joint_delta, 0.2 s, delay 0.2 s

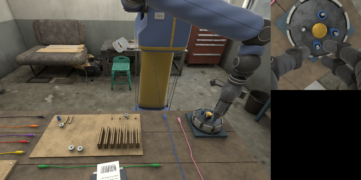R joints 99 0 -110 83 -71 15 35, 739 196 123, -7 1 -100, -75 66 6, 19, tips 0 -22 176, 15 21 178, -15 19 177. Torso joints 732. Base. Camera 1229 -190 579, -82 -1 -57, -2 100 1

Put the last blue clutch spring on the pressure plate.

R546573476585522515568501t500500500i500499500m500501500 T501 B500500500
